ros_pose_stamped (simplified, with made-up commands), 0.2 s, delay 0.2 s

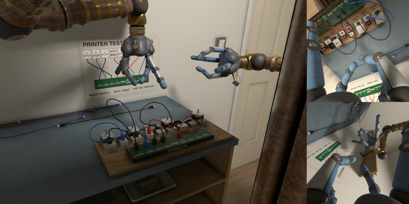R 583 -254 253, 33 94 0, 0 0 100, 23, tips 0 -21 179, 146 0 157, 0 22 179, -143 0 160. L 601 42 203, 0 0 -100, -29 96 0, 14, tips 0 17 176, 141 0 162, 0 -16 176, -140 0 163. Base. Camera -176 386 451, 82 -44 -37, -47 -88 1
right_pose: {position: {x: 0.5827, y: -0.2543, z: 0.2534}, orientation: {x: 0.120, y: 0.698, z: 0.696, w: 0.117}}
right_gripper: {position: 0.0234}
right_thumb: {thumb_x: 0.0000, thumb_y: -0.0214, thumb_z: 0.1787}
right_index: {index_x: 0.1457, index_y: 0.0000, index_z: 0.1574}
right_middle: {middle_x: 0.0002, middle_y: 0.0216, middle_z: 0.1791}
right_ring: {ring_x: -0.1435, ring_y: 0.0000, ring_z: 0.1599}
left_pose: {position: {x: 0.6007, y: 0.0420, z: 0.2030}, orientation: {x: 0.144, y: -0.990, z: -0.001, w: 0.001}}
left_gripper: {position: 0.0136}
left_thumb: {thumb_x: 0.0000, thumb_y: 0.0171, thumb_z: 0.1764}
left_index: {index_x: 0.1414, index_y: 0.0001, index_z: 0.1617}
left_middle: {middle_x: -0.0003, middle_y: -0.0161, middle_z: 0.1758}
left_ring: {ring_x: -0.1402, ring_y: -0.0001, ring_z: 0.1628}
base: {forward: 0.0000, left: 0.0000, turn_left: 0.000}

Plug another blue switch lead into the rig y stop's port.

right_pose: {position: {x: 0.5827, y: -0.2537, z: 0.2532}, orientation: {x: 0.120, y: 0.698, z: 0.696, w: 0.117}}
right_gripper: {position: 0.0232}
right_thumb: {thumb_x: 0.0000, thumb_y: -0.0213, thumb_z: 0.1787}
right_index: {index_x: 0.1458, index_y: 0.0000, index_z: 0.1574}
right_middle: {middle_x: 0.0002, middle_y: 0.0222, middle_z: 0.1786}
right_ring: {ring_x: -0.1468, ring_y: 0.0000, ring_z: 0.1566}
left_pose: {position: {x: 0.6398, y: 0.1322, z: 0.1508}, orientation: {x: 0.448, y: -0.894, z: 0.000, w: -0.001}}
left_gripper: {position: 0.0085}
left_thumb: {thumb_x: 0.0000, thumb_y: 0.0140, thumb_z: 0.1760}
left_index: {index_x: 0.1450, index_y: 0.0001, index_z: 0.1583}
left_middle: {middle_x: -0.0003, middle_y: -0.0122, middle_z: 0.1752}
left_ring: {ring_x: -0.1452, ring_y: -0.0001, ring_z: 0.1582}
base: {forward: 0.0001, left: 0.0000, turn_left: 0.000}
